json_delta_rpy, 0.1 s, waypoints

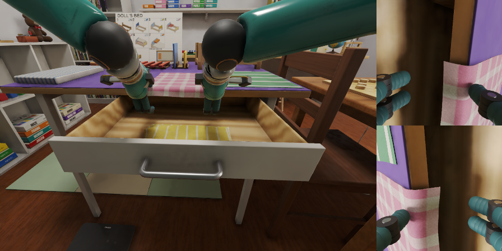R 651 -39 764, 79 0 -62, -62 0 -79, 62, tips 0 -40 145, 12 39 146, -12 39 147. L 653 153 763, 79 2 -62, 62 1 79, 61, tips 0 40 145, 12 -38 147, -12 -39 146. Base. Head 3 29. Camera 184 5 917, 88 4 -48, 5 -100 0

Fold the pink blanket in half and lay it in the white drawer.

{"right": {"position": {"x": -0.1, "y": 0.0, "z": -5.9}, "rotation": {"roll": 0.0, "pitch": 0.2, "yaw": 0.1}, "thumb": {"thumb_x": 0.0, "thumb_y": -0.2, "thumb_z": 0.0}, "index": {"index_x": 0.0, "index_y": 0.1, "index_z": -0.1}, "middle": {"middle_x": 0.0, "middle_y": -0.2, "middle_z": -0.1}}, "left": {"position": {"x": 0.0, "y": 0.0, "z": -6.0}, "rotation": {"roll": -0.1, "pitch": 0.0, "yaw": 0.0}, "thumb": {"thumb_x": 0.0, "thumb_y": 0.2, "thumb_z": 0.0}, "index": {"index_x": 0.0, "index_y": -1.0, "index_z": -0.5}, "middle": {"middle_x": 0.0, "middle_y": -0.4, "middle_z": -0.3}}, "base": {"forward": 0.0, "left": -0.1, "turn_left": 0.0}, "head": {"pan": 0.0, "tilt": -0.1}}
